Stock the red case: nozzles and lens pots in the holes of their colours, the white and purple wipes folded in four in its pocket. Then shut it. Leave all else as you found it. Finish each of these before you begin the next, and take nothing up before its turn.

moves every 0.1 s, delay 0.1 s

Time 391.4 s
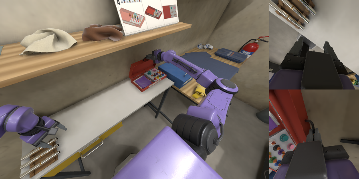C549 R525596429441539571476408530008e598578318 L401623277500600500536500593074e381545199 E462548

R515509484499501496500
R515511484
R515512485
R514512486500500497500
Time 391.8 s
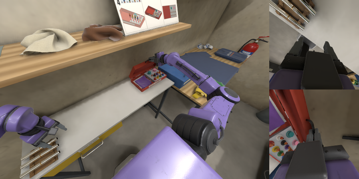C549 R529598423442540571475409532008e602586312 L401623277500600500536500593074e381545199 E462548

R513512488499500497500
R510510491
R508508495500500497500
R505506498
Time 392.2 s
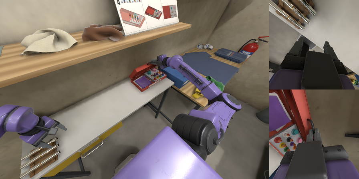C549 R533601418442542570474409533008e604591307 L401623277500600500536500593074e381545199 E462548

hold
hold
hold
R504505499
R507508496
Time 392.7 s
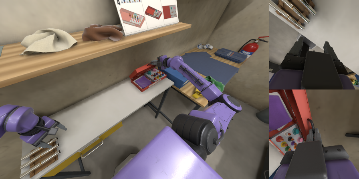C549 R534602417442542570474409533008e604592306 L401623277500600500536500593074e381545199 E462548

R510513492
R512516489500500497500
R514519488
R514520488
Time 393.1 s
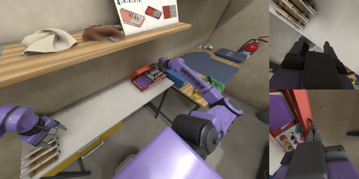C549 R536605414442542570474409533008e605596302 L401623277500600500536500593074e381545200 E462548

R513520489500501498500
R513521490
R512522491
R512523491
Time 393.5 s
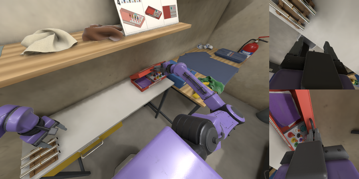C549 R541611409443543570473410533008e607600295 L401623277500600500536500593074e381545199 E462548

R511523492
R511524493e500511486
R510524494e499511487
R510525495e498511488
